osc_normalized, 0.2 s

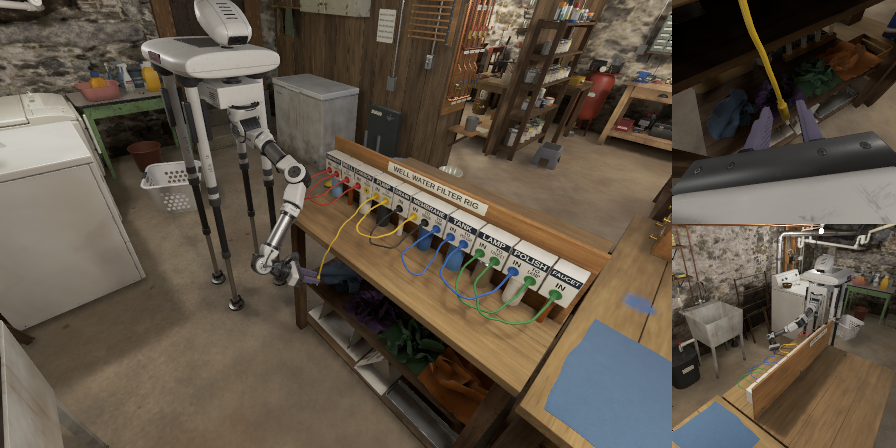R 805 -78 730, 40 77 -49, 91 -42 9, 34. Base. Camera 1478 -626 1625, -58 56 -59, 67 74 4

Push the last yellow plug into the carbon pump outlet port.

[0.005, 0.009, -0.010, 0.000, 0.000, 0.000, 0.38, 0.000, 0.000, 0.000]
